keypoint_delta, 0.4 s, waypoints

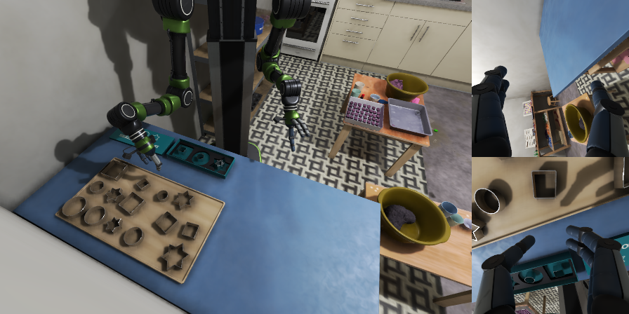R -336 727 562, 1 100 1, -78 0 62, 48, tips 0 -33 146, 12 32 147, -12 32 147. L 276 671 645, 17 32 -93, -6 95 31, 126, tips 0 75 145, 12 -74 147, -12 -74 147. Base. Camera 1612, 1 77 64, 100 -1 0

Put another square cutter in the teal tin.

R455521439499499493500499508t500501500i500500500 L500500500 B500500500
